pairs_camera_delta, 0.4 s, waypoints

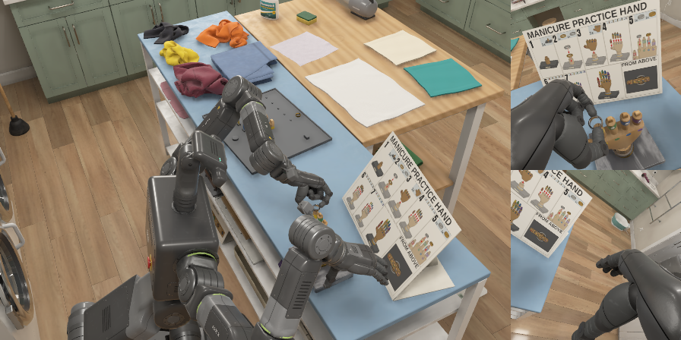R 218 241 1157, 6 73 68, 97 -20 13, 96, tips 15 -12 123, 21 106 124, 4 106 125, -13 107 122, -28 104 102. L 173 113 1454, 23 90 36, -89 34 -30, 9, tips 17 -30 106, 18 -62 108, 6 -45 63, -10 -42 56, -22 -42 51. Base. Camera 1296, -5 -73 -68

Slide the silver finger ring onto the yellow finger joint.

R: position x=+0 y=+1 z=+0 rotation rx=+0.0 ry=+0.0 rz=+0.0 | L: position x=-1 y=+7 z=+8 grip=-4 thumb thumb_x=+0 thumb_y=-2 thumb_z=-1 index index_x=+1 index_y=+4 index_z=-1 middle middle_x=+0 middle_y=+0 middle_z=+1 ring ring_x=+0 ring_y=+0 ring_z=+2 little little_x=+1 little_y=+1 little_z=+1 | base forward=+0 left=+0 turn_left=+0.0
